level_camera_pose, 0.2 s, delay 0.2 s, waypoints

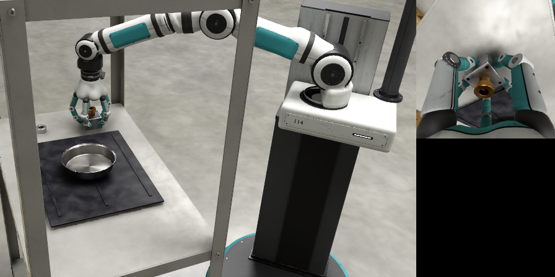R -312 822 1457, 0 100 0, 44 0 -90, 55, tips 0 -36 146, 32 -10 146, 19 29 145, -18 30 146, -33 -10 146. Camera 1698, 4 51 86, 100 -9 0
R422705614500600500544500410055t500500500i500500500m500500500r500500500l500500500

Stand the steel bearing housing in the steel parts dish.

R422701614501600500545500411039t500523490i472509485m487473486r512473486l529508485
